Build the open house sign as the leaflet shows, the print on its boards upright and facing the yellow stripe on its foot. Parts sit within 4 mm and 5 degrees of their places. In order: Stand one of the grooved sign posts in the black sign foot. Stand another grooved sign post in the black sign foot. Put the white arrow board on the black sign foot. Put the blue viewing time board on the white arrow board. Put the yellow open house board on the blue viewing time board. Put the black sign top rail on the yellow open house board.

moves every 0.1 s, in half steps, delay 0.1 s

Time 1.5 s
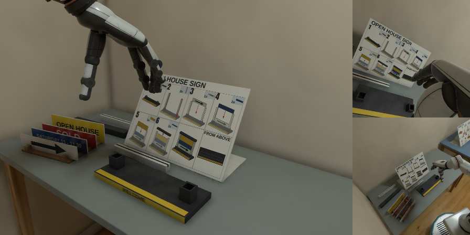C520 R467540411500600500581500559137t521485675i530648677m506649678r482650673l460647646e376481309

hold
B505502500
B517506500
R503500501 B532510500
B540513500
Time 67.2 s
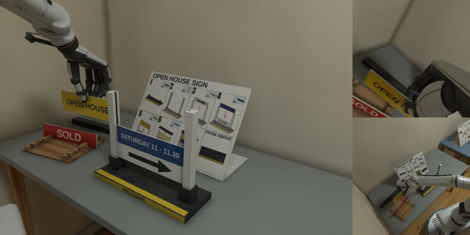C520 R423565486500600501542499591000t523557676i530578677m507576676r482585673l461588655e403479352

R567442445496504500500
R565442446497504499500
R567440445498504501500
R569440444498504501500
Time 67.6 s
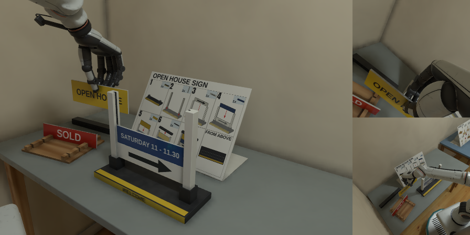C520 R439551473499600501545500589000t523557676i530578677m507576676r482585673l461588655e402478340

R567442445497506499500
R568444442497506499500
R569444439498504501500
R565450437498504501500
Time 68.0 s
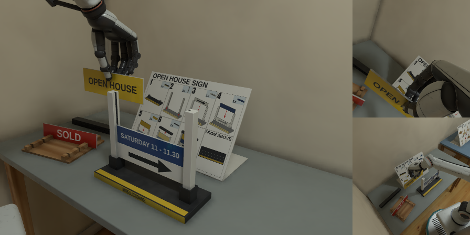C520 R454539461498600501548500588000t523557676i530578677m507576676r482585673l461588655e399478335

R566452434497506499500
R565456430496506500500
R563462427496506502500
R562470420498506501500
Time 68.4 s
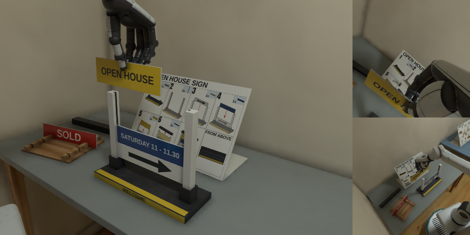C520 R466530448498600500551501586000t523557676i530578677m507576676r482585673l461588655e396479334

R556478417
R549486420497504499500
R543492427496506500500
R532504446
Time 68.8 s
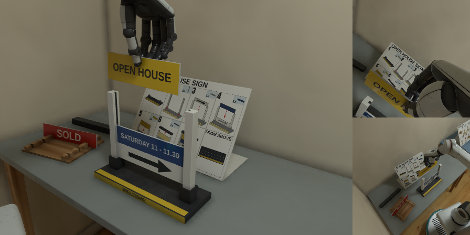C520 R478525431497600501554501584000t523557676i530578677m507576676r482585673l461588655e392479332

R521512464498502501500
R511510482
hold
hold
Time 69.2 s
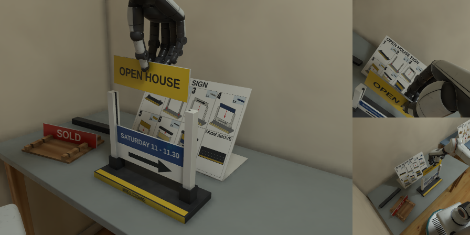C520 R483526423496600500555502583000t523557676i530578677m507576676r482585673l461588655e390480333

R499500498497500499500
R499500498
hold
hold
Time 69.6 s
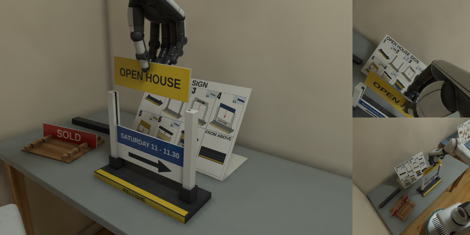C520 R483526423497600499555503583000t523557676i530578677m507576676r482585673l461588655e390480333

hold
R498506496502498499500
R497512495503496497500
R497514495503496497500
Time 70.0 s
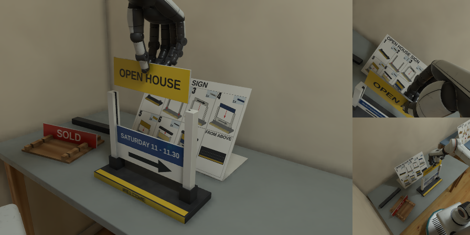C520 R483528422498600499554502584000t523557676i530578677m507576676r482585673l461588655e389480332

R498514496503496497500
R500512496
R499510498
R499508498
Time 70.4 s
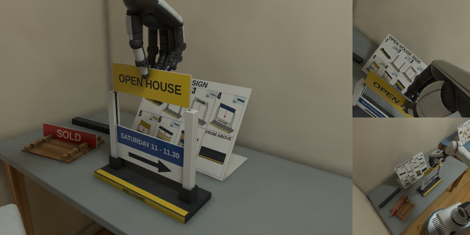C520 R483530422500600501553500585000t523557676i530578677m507576676r482585673l461588655e387480331

R499510498
R499514498
R500516500
R500510500
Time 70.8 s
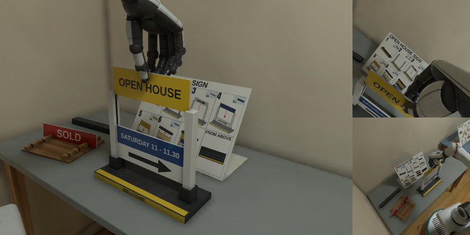C520 R483533422500600500553500585000t523557676i530578677m507576676r482585673l461588655e387480331

R499504498
hold
hold
R499520498
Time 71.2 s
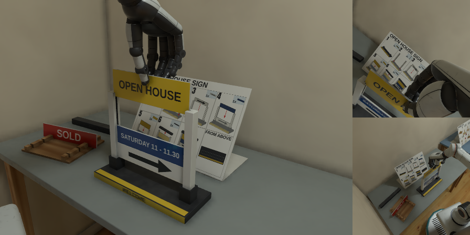C520 R483534422500600500553500585000t523557676i530578677m507576676r482585673l461588655e387480331

R499542498
R500560500500498500500
R500568500
R501564497
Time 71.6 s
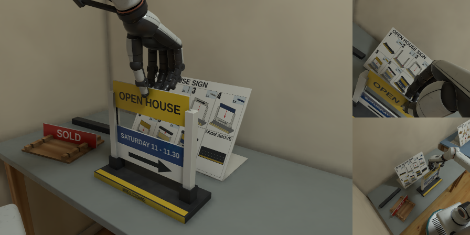C520 R483547422499600500552500586000t523557676i530578677m507576676r482585673l461588655e387480331

R500552496
R499538498502500499500
R499528498
R499516498
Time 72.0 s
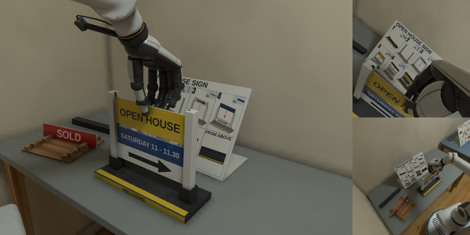C520 R483555422499600501552500586000t523557676i530578677m507576676r482585673l461588655e387480331

hold
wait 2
R500500500t498504499i499494498m499498500
R500498500t499501500i500498500m500499500
Rt501500500i500501500m501500500r500501500
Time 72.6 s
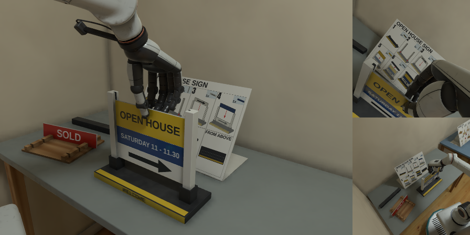C520 R483556422500600501552499586000t522556677i530578677m506577677r482585673l461588655e387480331

Rt500500499m501501499r500502500l500502500
Rt500500499i500502499m500502499r500503500l500503500
Rt500499500i500502500m500502500r500503500l500503500
Rt500497500i500504500m500503500r500503500l500503500
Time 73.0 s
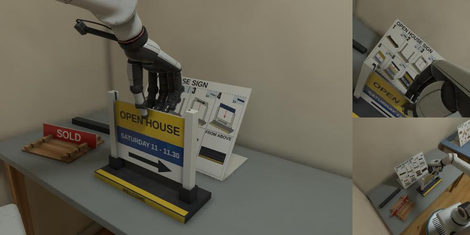C520 R483556422500600501552499586004t523554676i530581677m507579676r482588673l461590655e387480331

Ri500502500r500501500l500501500
R500486500t499493500i500506501m499506501r500502500l500503500
R501466502t499488500i500511501m499512501r500507500l500508500
R500450520t499484500i500516501m499516501r500513500l500513500
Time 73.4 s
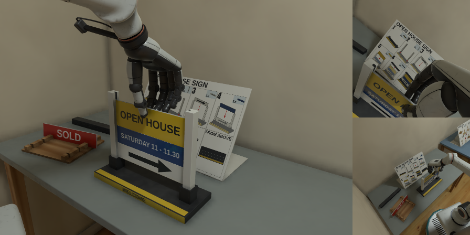C520 R483553422500600501552499586021t522546677i530589678m506587677r482592673l461595655e387480331

R497446550t499485500i500514500m500514500r500513500l500512500
R491456577i500508500m500509500r500506500l500506500
R486470593t500496500i500502500r500501500l500501500
R478492596500498500500r500499500l500499500
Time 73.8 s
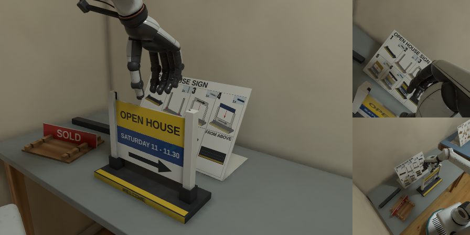C520 R481544437500600500552500585049t521532676i530602678m506602677r482604673l461606655e395479335

R471514595r500499500
R463530592
R457538588
R456542582504500498500
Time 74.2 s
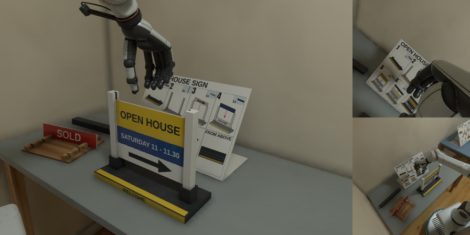C520 R475548455499600499551501586049t521531677i530602678m506602677r482603673l461606655e401478341

R455548580
R452552577
R450552574
R448552573
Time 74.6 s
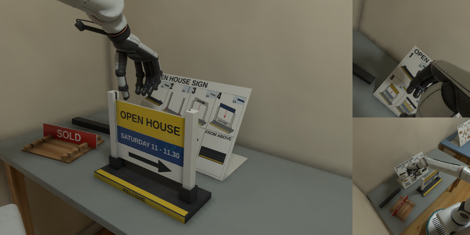C520 R465559473500600499551501586049t521531677i530602678m506602677r482603673l461606655e406479350

R448550573504498498500
R444552570
R443554568
R443552568
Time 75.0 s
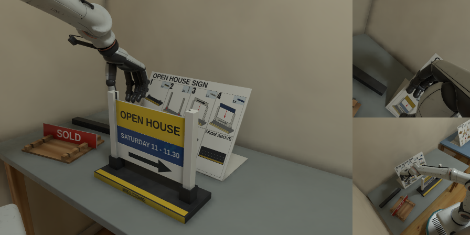C520 R453570490501600499551500586049t521531677i530602678m506602677r482603673l461606655e409481362

R443552568
R442552569
R441554567
R442554564503498501500
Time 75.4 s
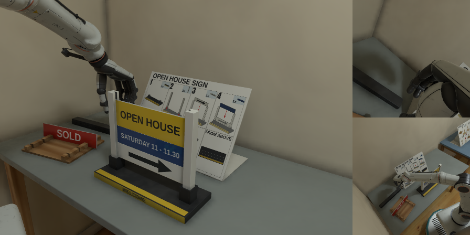C520 R440581505501600499551500586049t521531677i530602678m506602677r482603673l461606655e409485376

R442552564
R442552564
R442552564
R447548557
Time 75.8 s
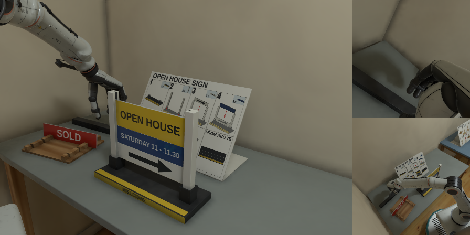C520 R427593520500600499550500586049t521531677i530602678m506602677r482603673l461606655e407493390

R457538546502500499500
R473522528
R487508510
hold
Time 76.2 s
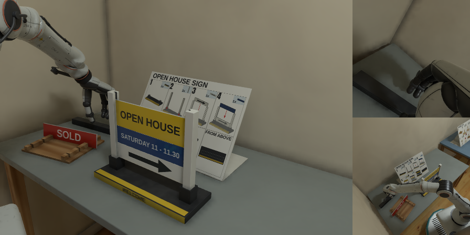C520 R419601529501600499550500586049t521531677i530602678m506602677r482603673l461606655e404501401

hold
hold
R504520498
R504542498503500501500
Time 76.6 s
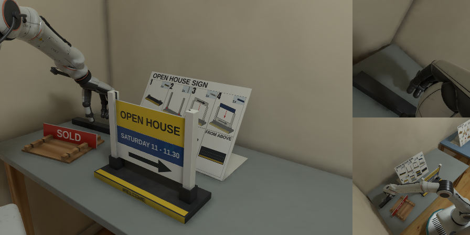C520 R419601529501600500550500586049t521531677i530602678m506602677r482603673l461606655e404500401

R503550497
R501536497
R499518498
hold
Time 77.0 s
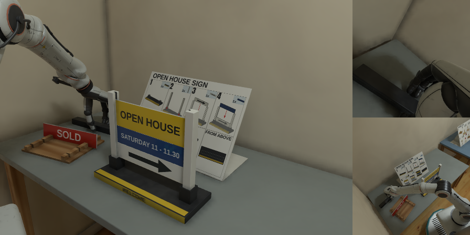C520 R419610529500600501550499586049t521531677i530602678m506602677r482603673l461606655e404503403

R499498498
hold
Rt501510500i500493500m500492500r500492500
hold
Rt501511500i500493500r500494500
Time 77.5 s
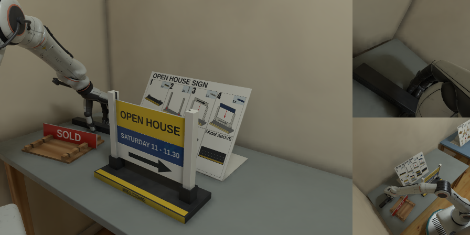C520 R419611529500600501550499586040t522537677i530597678m506597678r482598673l461606655e404503403

Rt501511499i500496500
Rt501512499i499496500m500498501
Rt501512498i499493500m499496501r500499500
Rt501511497i499490499m499494500r500498499
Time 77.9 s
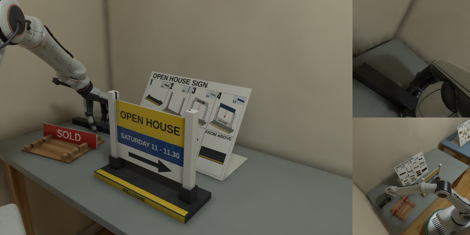C520 R419610529500600501550499586032t522542678i530595679m506595679r482595673l461606655e404503403

Rt500507497i499488497m500493498r500497499
Rt500504498i500490497m501493497r501496498
Rt500505498m501495497r501497499
hold
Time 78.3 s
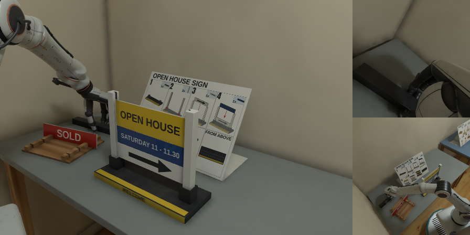C520 R419611529500600501550499586032t522538677i530591678m506591678r483592672l461606655e404503403

hold
hold
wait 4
R497474495
R498448490
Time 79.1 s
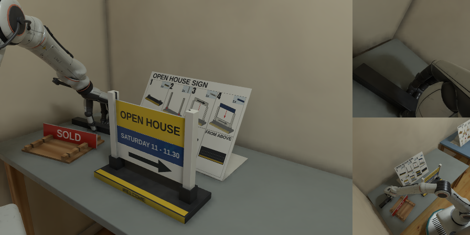C520 R419610529500600501550499586032t522537677i530590678m506591677r483591672l461606655e404503404

R498424477
R499416459498502501500
R506412446498504501500
R515414438500504500500
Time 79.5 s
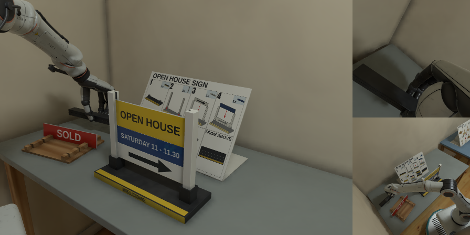C520 R419595523500600501551499586032t522537677i530590678m506591677r483591671l461606655e404496396

R529422434498504501500
R541426432
R549432433498502501500
R552434432498502501500
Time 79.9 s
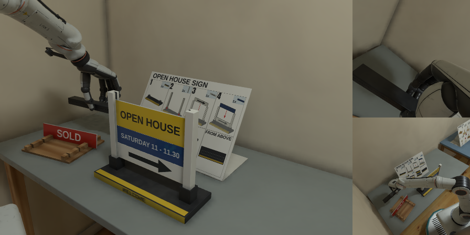C520 R426579509500600502553499585032t522537677i530590678m506591677r483591671l461605655e405487380

R555436433
R558438431497502499500
R559440433497504499500
R559442433
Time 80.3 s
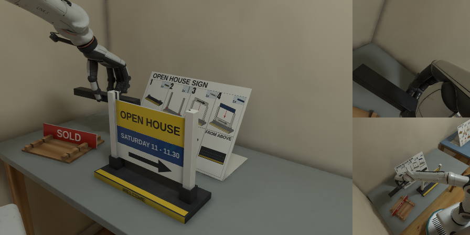C520 R439564493500600502555499584032t522537677i530590678m506591677r483591671l461605655e406481362

R563442431498502501500
R562442429
R559446428498502501500
R559448427
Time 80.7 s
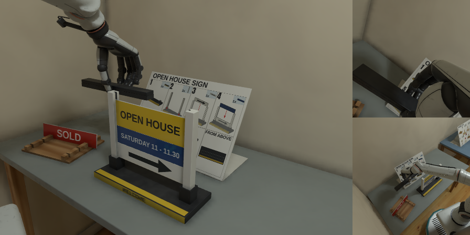C520 R451554480499600502555499583032t522537677i530590678m506591677r483591671l461605655e405479352

R559452427497502499500
R559454422
R556458417497502499500
R555462413498504501500
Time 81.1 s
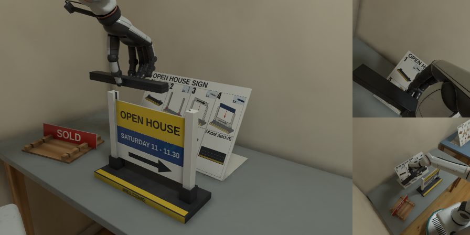C520 R463544464500600501556499583032t522537677i530590678m506591677r483591671l461605655e402478342

R551470410
R548476408497502499500
R544484405497502499500
R540488405
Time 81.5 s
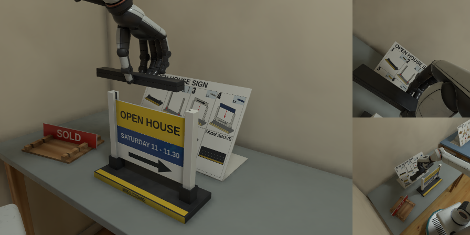C520 R475538442499600502558499582032t522537677i530590678m506591677r483591671l461605655e394479332

R538492410497502499500
R532494421497504499500
R525504440
R517514457
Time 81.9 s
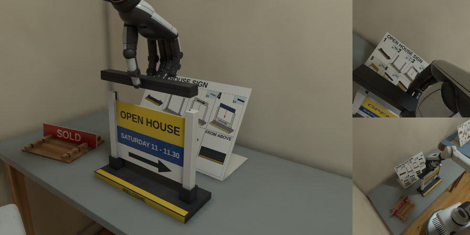C520 R482537426500600502559499581032t522537677i530590678m506591677r483591671l461605655e387480329

R508512479
hold
R500498500
R500498500498500501500
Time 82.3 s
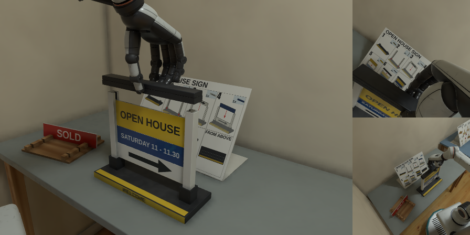C520 R483539423500600501559499581032t522537677i530590678m506591677r483591671l461605655e386481329

hold
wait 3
R502500499
hold
hold
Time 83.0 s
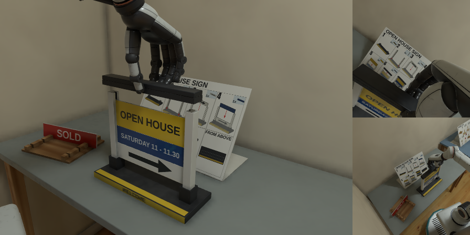C520 R483539423500600500559500581032t522537677i530590678m506591677r483591671l461605655e387480330

hold
R502506499
R502512499501500502500
R501516497
R501514497501500502500
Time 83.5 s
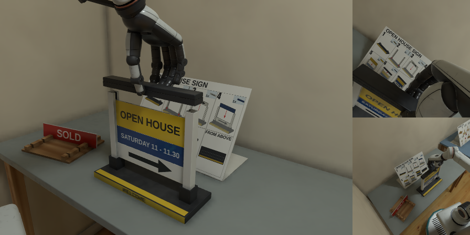C520 R483541423499600500559500581032t522537677i530590678m506591677r483591671l461605655e387480330

R501510497
R502508499
R502508499
R499510498
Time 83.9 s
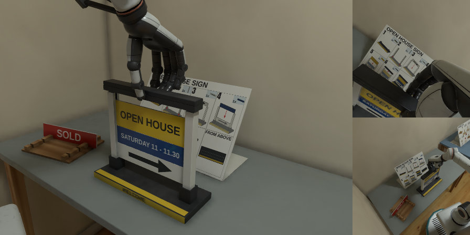C520 R484544423498600501559501581032t522537677i530590678m506591677r483591671l461605655e387480331

R499512498
R499512498
R499512498
R499512498
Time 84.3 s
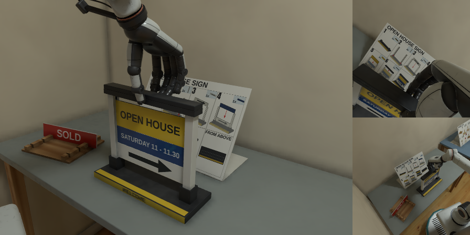C520 R484546423498600501559501581032t522537677i530590678m506591677r483591671l461605655e387480331

R500508500
R502502499
hold
hold
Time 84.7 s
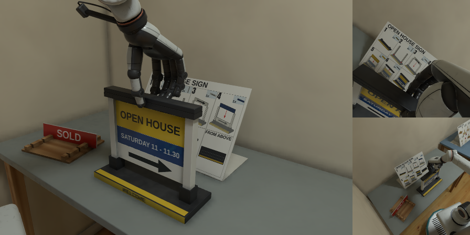C520 R484548423498600501559501581032t522537677i530590678m506591677r483591671l461605655e387480331

R498500496t500504500i500501500m500502501r499502501
R497498495t500501500m500501500r500501500
Rt500499500l500501500
R499500498t500498500r501500499l500502500
Rt500498500i500501500m500501500r500502500l500503500
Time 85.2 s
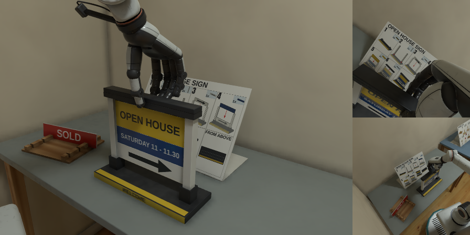C520 R483548422498600501559501581035t522536677i530592678m506592677r483592672l461606655e387480330

Rt500498500i500502500m500503500r500503500l500503500
Rt500496500i500506500m500506500r500505501l500504500
Rt500501500i500503500m500502501r500501501l500499500
R502482499t500497500i500507500m500505501r499506501l500503500
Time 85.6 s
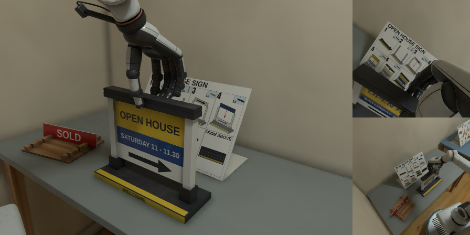C520 R483548422498600501559501581041t522533677i530594678m506595677r483596672l461610655e387480330

R503460501t500492499i500511500m500510500r499511500l500508500
R498436496t500489500i500513500m500513500r499513500l500511500
R490424489t500493500l500506500
R486418480t500497500r500504500l500501500
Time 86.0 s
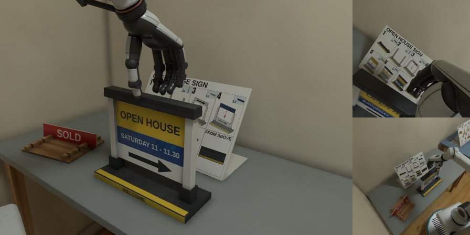C520 R483538422498600501559500581063t521524677i530609678m506608678r482609672l461619655e386481330

R485420476l500497500
R486430480l500496500
R488446484l500496500
R493468490l500497500
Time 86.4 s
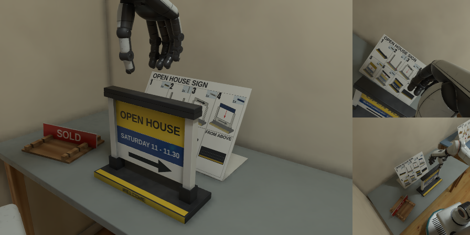C520 R480524418499600501559500580066t521523677i530610678m506610678r482611672l461617655e384481329

hold
R500498500
hold
hold
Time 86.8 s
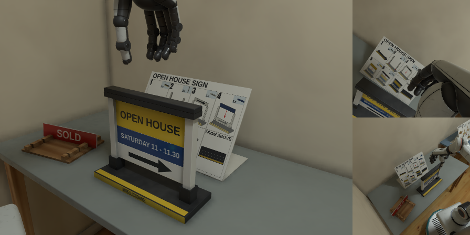C520 R479520417498600501559500581066t521523677i530610678m506610678r482611672l461614655e384481329

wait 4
R501500497
hold
hold
hold
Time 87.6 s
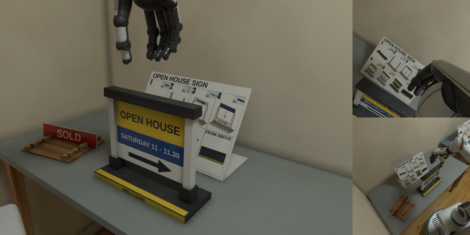C520 R479520417498600501559501581066t521523677i530610678m506610678r482611672l461614655e384481329

hold
hold
hold
hold
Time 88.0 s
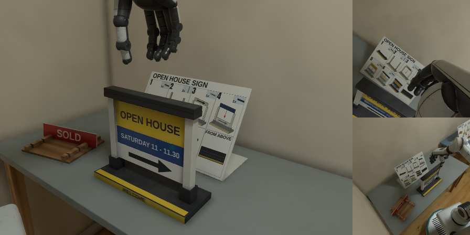C520 R479520417498600501559501581066t521523677i530610678m506610678r482611672l461614655e384481329

hold
hold
hold
hold
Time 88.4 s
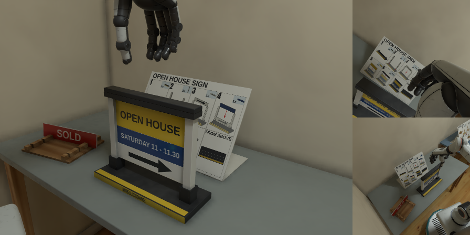C520 R479520417498600501559501581066t521523677i530610678m506610678r482611672l461614655e384481329

done
